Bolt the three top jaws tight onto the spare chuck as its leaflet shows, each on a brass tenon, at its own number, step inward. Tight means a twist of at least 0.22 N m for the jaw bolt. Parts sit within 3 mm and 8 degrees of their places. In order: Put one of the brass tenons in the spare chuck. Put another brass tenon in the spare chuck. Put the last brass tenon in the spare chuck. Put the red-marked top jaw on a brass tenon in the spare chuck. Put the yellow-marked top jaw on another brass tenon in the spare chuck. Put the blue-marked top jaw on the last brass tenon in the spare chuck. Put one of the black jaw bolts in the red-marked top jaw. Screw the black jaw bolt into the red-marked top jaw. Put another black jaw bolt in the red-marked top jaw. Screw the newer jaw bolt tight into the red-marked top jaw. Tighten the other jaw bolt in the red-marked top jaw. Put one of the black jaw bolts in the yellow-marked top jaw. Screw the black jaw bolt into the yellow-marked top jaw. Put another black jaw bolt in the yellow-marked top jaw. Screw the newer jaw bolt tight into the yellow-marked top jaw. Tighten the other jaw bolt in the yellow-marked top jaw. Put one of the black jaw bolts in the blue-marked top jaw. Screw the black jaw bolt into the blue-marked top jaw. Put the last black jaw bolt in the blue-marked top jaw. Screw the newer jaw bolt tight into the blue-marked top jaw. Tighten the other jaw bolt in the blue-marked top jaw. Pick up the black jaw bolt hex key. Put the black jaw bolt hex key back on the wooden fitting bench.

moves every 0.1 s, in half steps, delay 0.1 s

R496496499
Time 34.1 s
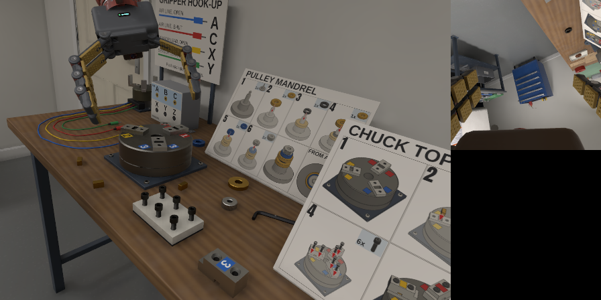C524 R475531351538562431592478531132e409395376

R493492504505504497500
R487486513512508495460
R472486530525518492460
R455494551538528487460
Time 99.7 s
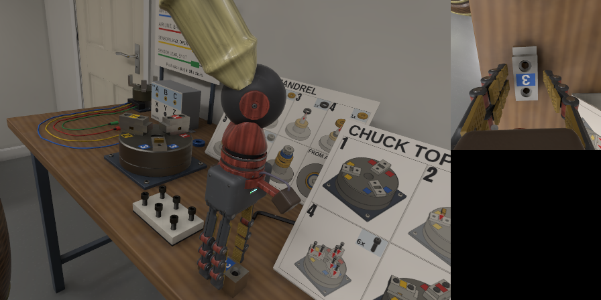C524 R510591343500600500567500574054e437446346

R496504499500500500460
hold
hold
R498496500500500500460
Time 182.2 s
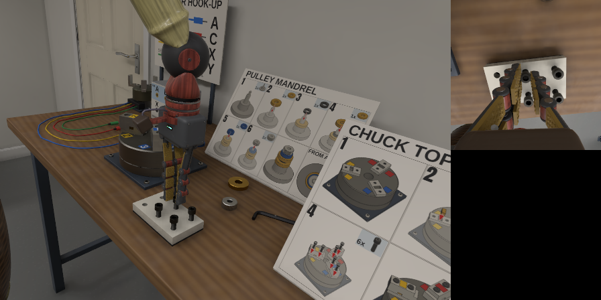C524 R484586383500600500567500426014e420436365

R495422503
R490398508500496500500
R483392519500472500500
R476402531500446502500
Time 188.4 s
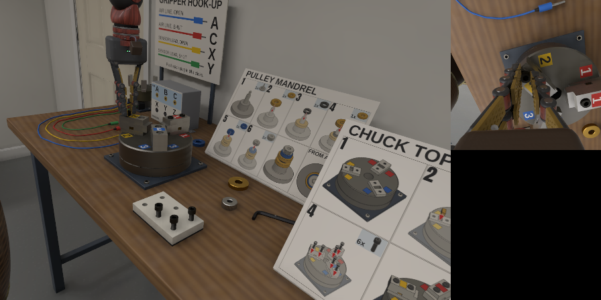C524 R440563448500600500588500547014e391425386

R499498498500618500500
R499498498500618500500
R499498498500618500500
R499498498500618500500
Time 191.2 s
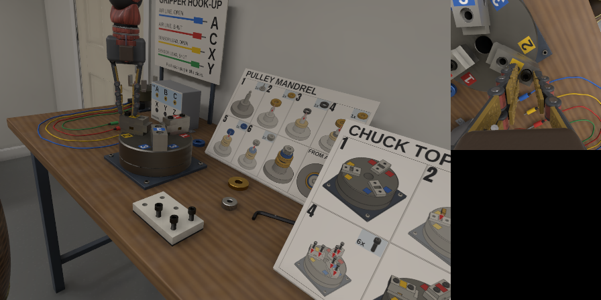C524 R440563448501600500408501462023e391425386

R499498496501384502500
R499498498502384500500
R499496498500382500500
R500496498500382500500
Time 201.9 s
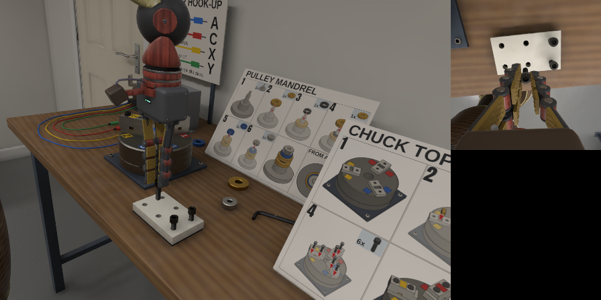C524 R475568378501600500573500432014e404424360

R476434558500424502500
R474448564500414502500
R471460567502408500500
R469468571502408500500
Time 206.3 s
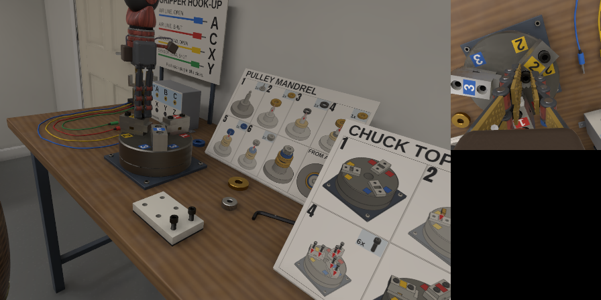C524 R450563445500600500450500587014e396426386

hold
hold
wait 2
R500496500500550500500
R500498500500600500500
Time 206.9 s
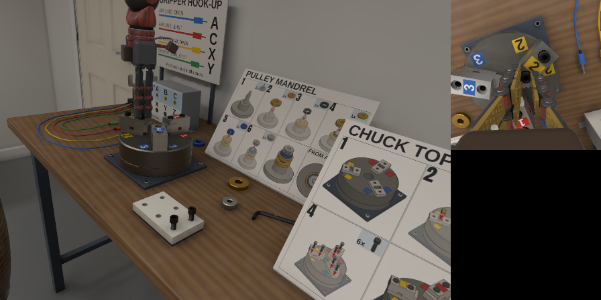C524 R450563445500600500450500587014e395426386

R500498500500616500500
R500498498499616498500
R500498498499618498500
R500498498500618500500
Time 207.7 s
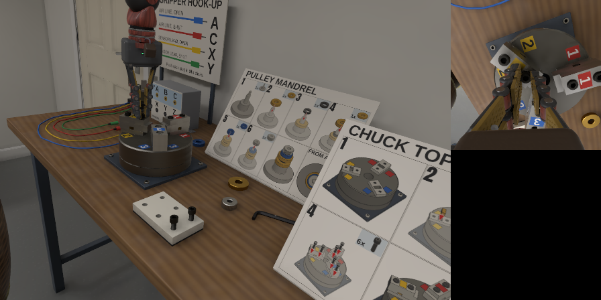C524 R450563445500600500592500539014e396426386

R499498496498618500500
R499498496498618500500
R499498496500618500500
R497498495500618500500
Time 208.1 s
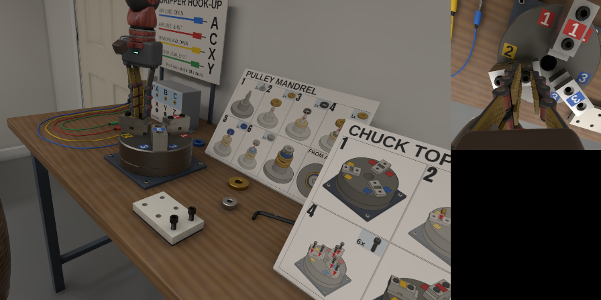C524 R451563445500600500589500454014e396426386

R497498495500618500500
R497498495498618500500
R497498497498618500500
R497498497500616500500
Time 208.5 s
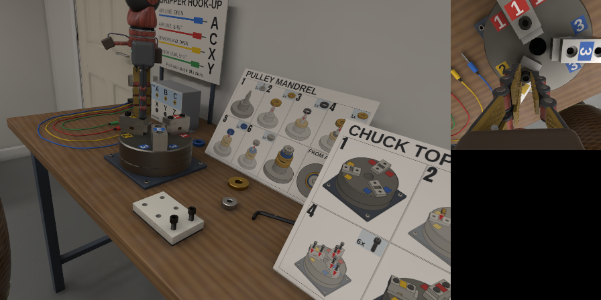C524 R451563445500600500521500402014e396426386

R497498497500616500500
R497498497500618500500
R496496499500618498500
R496496499500618498500
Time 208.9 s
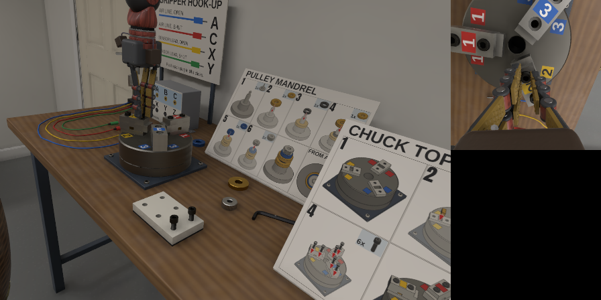C524 R451563445500600500438500422014e396426386

R496494499500618500500
R496494499500618500500
R498492500500618498500
R498492500500610498500
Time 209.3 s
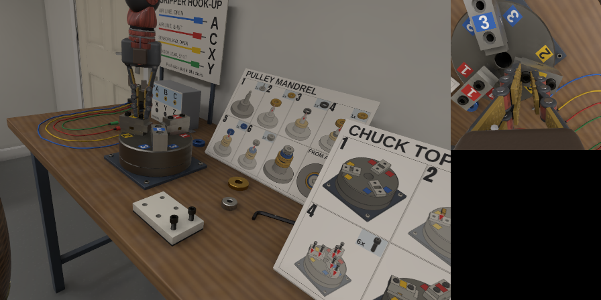C524 R450563445500600500400500499014e396426386

R498490500500568500500
R498490500500524500500
hold
hold
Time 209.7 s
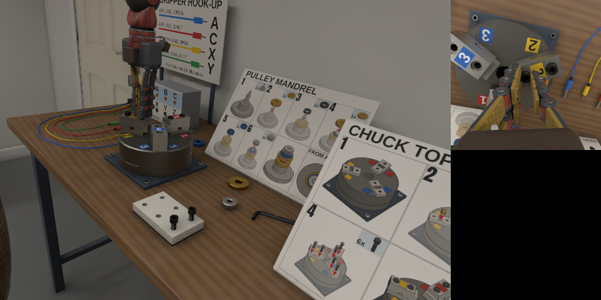C524 R450563445500600500413500549014e396426386

R498494500500496498510
R498496500500486498508
R498496500502446500500
R499496498500406502500
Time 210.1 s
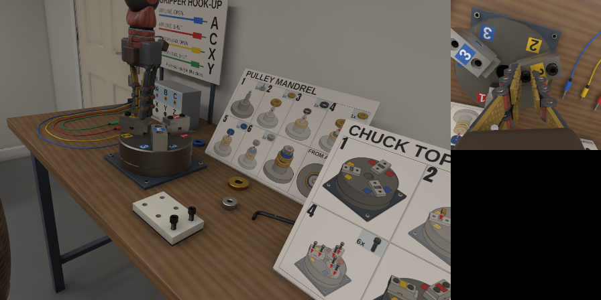C524 R450562445500600500405500533020e396426386

R499498498500386500500
R497500497500382500500
R497498497500384500500
R499498498500384502500
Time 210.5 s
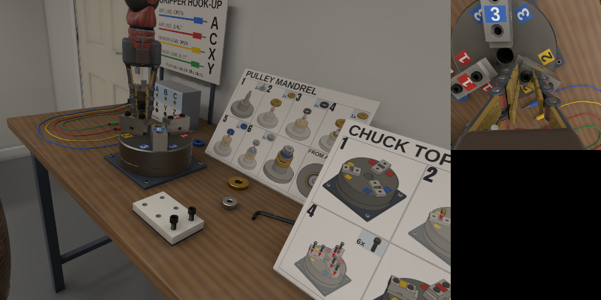C524 R450563445500600500409500459022e395426386

R499496498500382502500
R499498498502382500500
R499496498502384500500
R499496496500384500500
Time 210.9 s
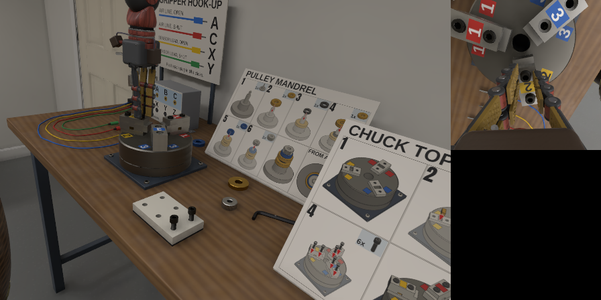C524 R450563445500600500473500404022e396426386

R500496498500382500500
R500498498500382500500
R500498500500384500500
R498498500500384500500
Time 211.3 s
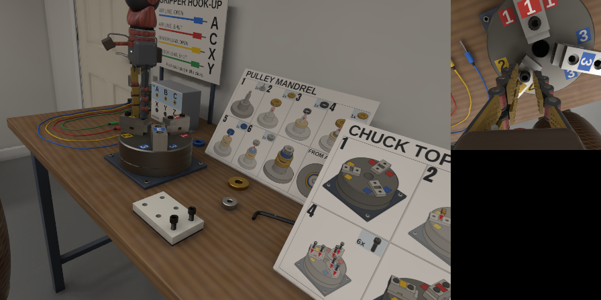C524 R451563445500600500557500418022e396426386

R498496500500382500500
R499496498500382500500
R498496500500382500500
R498498500500384500500
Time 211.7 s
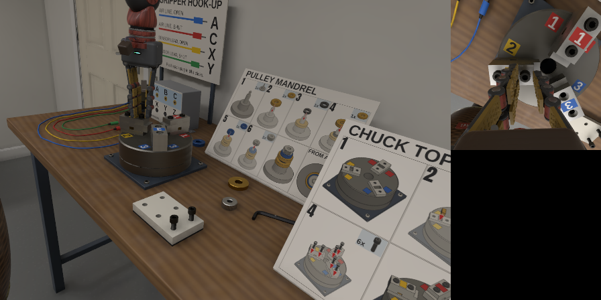C524 R451563445500600500600500503022e396426386

R498498500500384500500
R498496500500382500500
R498496500500382500500
R498496500500384500500
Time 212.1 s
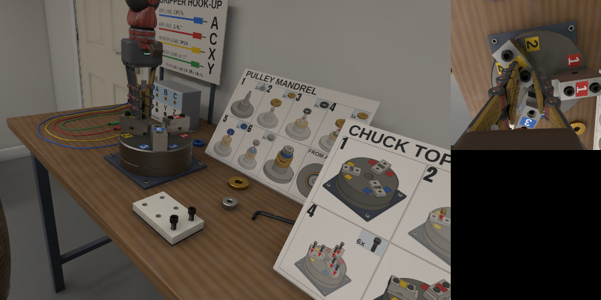C524 R451563445500600500569500572022e396426386

R498496500500384500500
R498496500500382500478
R497496497500382502500
R497498497500390502500
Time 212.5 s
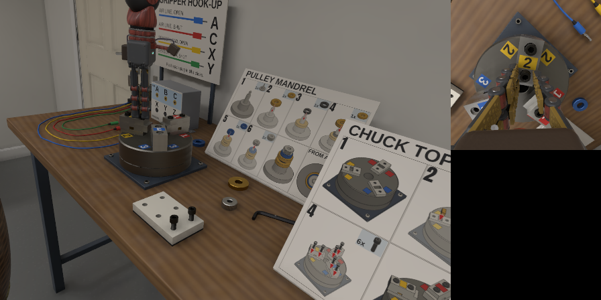C524 R450563445500600499478501598022e396426386

R499498498502432500500
R498496500502476500500
hold
R499496498
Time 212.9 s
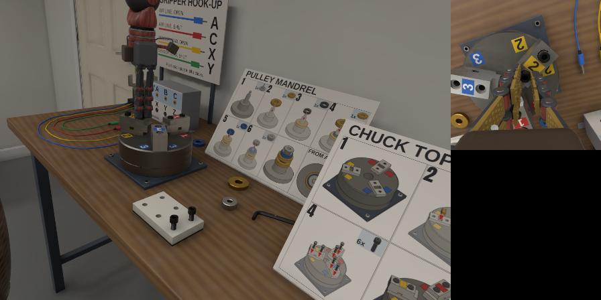C524 R450563445500600500449500586014e396426386

hold
hold
R499496498500550500500
R499494498500600498500
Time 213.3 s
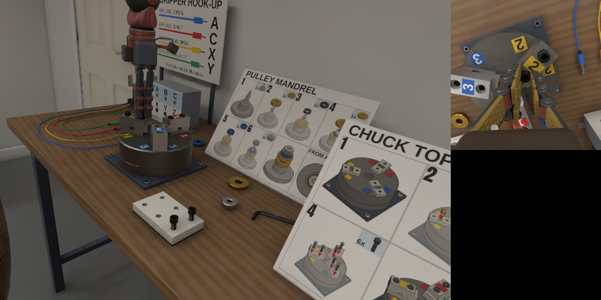C524 R450563445500600500453500588013e396426386

R499494498500618498500
R499494498500618500500
R499494498500620500500
R499494498500620500500
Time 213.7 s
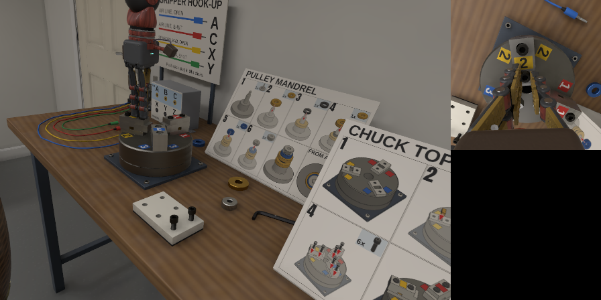C524 R450563445500600500538500592013e396426386

R499494498500618500500
R499494498500618500500
R499494498500620500500
R499494498500620500500
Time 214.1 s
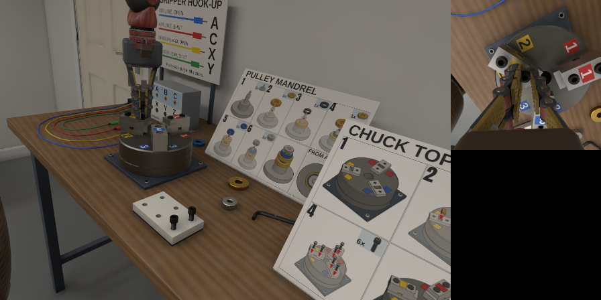C524 R451563445500600500596500528013e396426386

R499494498500620500500
R499494498500620500500
R497494497498618500500
R497494497498618500500
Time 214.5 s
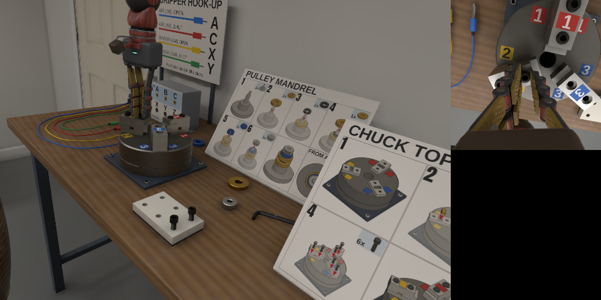C524 R451563445500600500582500442013e396426386

R497494497500620498500
R499496498500620498500
R498496500500620500500
R498496500500620500500
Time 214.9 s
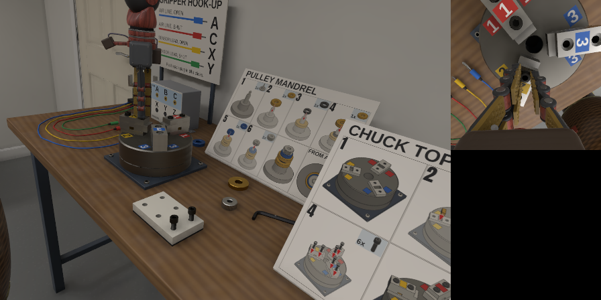C524 R450563445500600500506500400013e396426386

R498496500500618500500
R498496500498618500500
R498496500499620498500
R498496500500620498510
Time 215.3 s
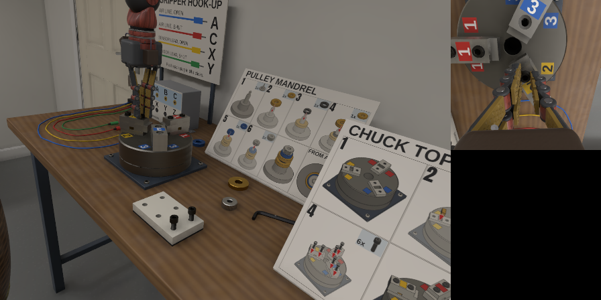C524 R450563445500600500426500433013e396426386

R498494500500618498509
R500494498500602500500
R500494498500520500500
R499494498500432500500
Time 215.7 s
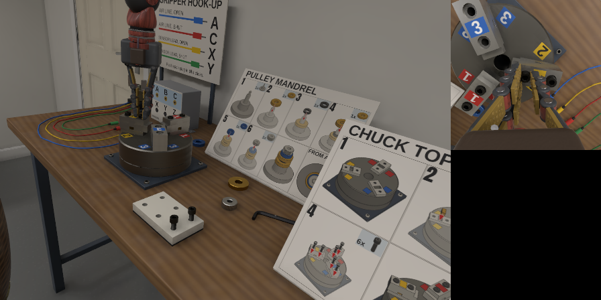C524 R450563445500600500400500496015e396426386

R499496498500388500500
R499498498500380500500
R499500498500380500500
R499498498500380500500
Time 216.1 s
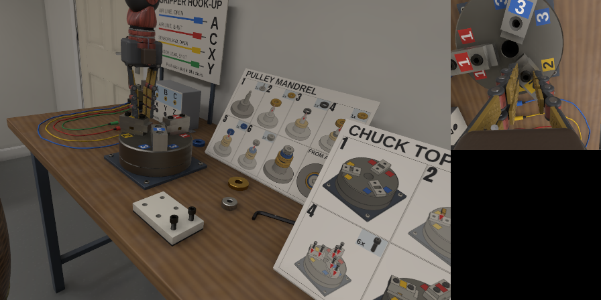C524 R450563445500600500438500422022e396426386

R499498496500380502500
R499496498501382502500
R499498498502382500500
R500498498500380500500
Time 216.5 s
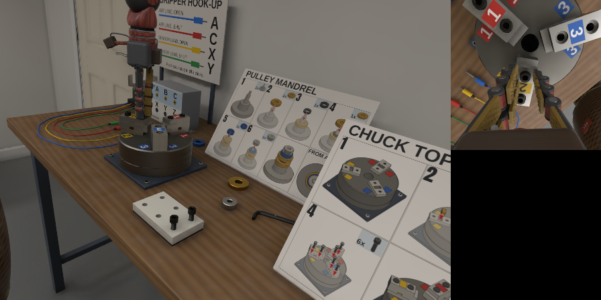C524 R450563445500600500511500401022e396426386

R499498498500380500500
R498496500500382500500
R498496500500382500500
R500498500500380500500
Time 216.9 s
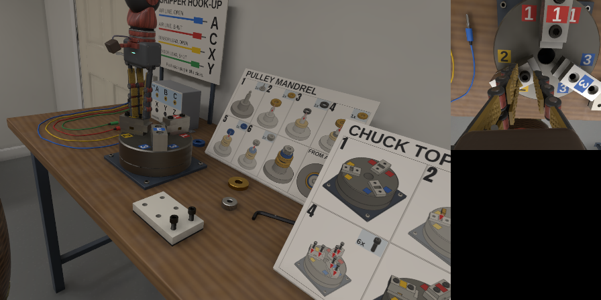C524 R451563445500600500584500446022e396426386

R500498500500380500500
R498496500500380500500
R498496500500380500500
R499498498500382500500
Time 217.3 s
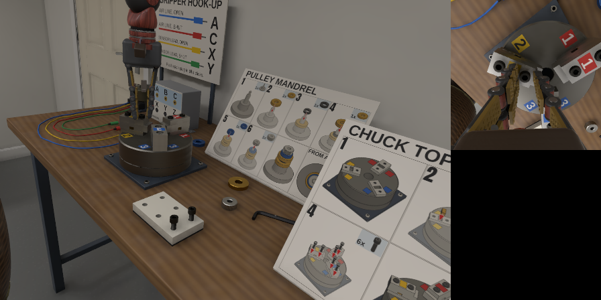C524 R451563445500600500594500533022e396426386

R498498500502382500500
R498498500501380502500
R498496500500380500500
R499496498500382500478
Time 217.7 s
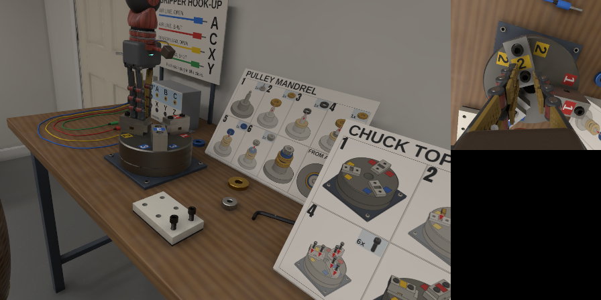C524 R451563445500600500523500597022e396426386

R497496497500382500500
R496498499500388500500
R496498499500430500500
R498496500500476500500
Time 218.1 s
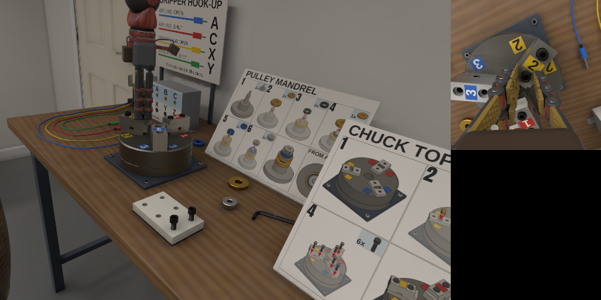C524 R450563445500600500453500588022e396426387

R499496498
hold
hold
hold
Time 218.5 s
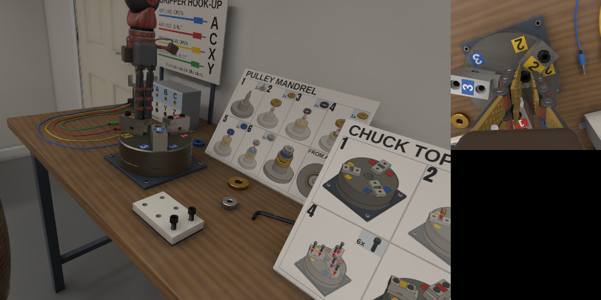C524 R450563445500600500450501586014e396426387

R499498498502550500500
R500498498502600500500
R500498498500618500500
R499498498498618500500
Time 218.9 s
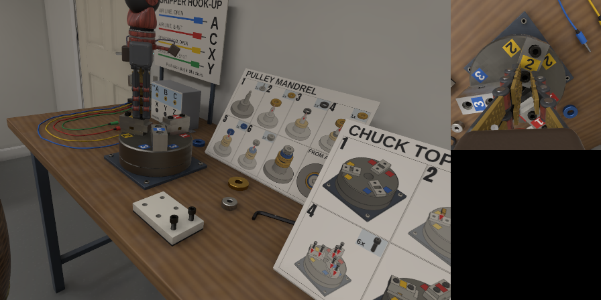C524 R450563445500600500495500600013e396426386

R499498498500618500500
R499498498500618500500
R499498496500620498500
R499498498500620498500
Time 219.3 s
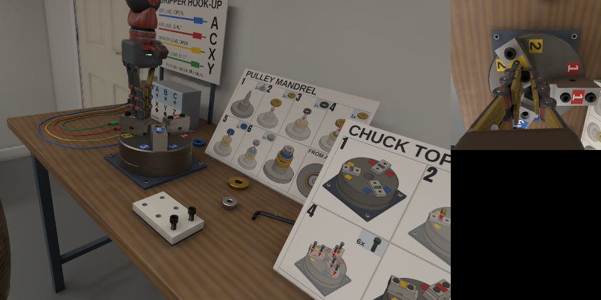C524 R451563445500600500574500567013e396426386

R499498498500620500500
R499498498500620500500
R499498498500618500500
R499498498500618500500
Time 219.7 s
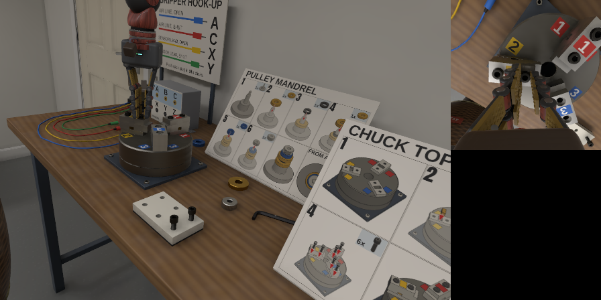C524 R451563445500600500599500483013e396426386

R499498498498620500500
R499498498499620498500
R499498498500620498500
R498498500500618498500
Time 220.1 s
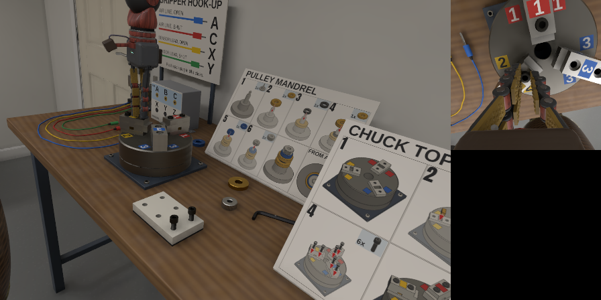C524 R450563445500600500549500413013e396426386

R498498500500618500500
R498498500500620500500
R498498500500620500500
R498498500500620498500
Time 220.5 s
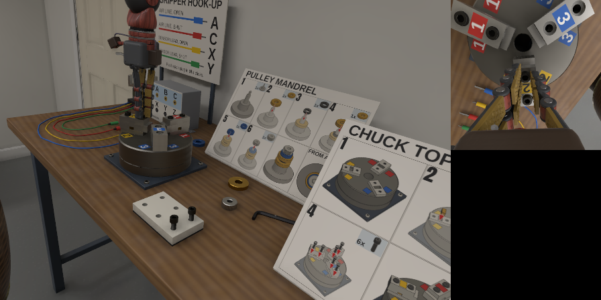C524 R450563445500600500462500407013e396426386

R498498500499620498500
R500498500498618500510
R500498500500618500509
R500498498500604498500
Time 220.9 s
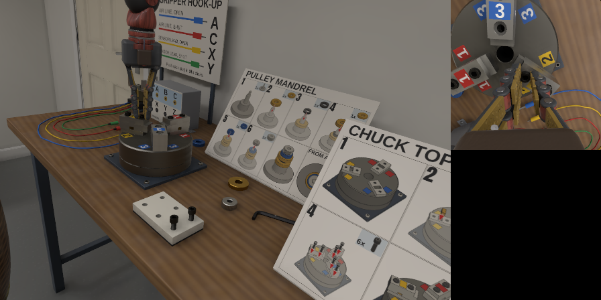C524 R450563445500600499404500471013e396426387

R500498498500520500500
R499498498500430500500
R499498498502388500500
R497498497502380500500
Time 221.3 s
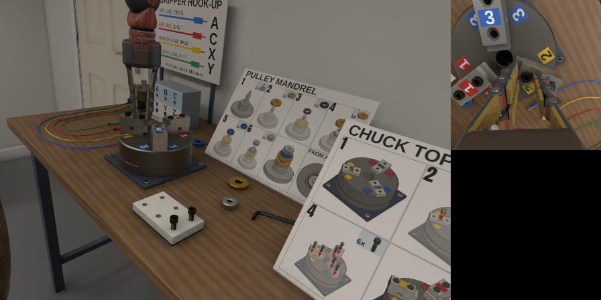C524 R450563445500600500406500467022e396426386

R497498497500380500500
R499498498500380500500
R499498498500380502500
R499498498500382502500
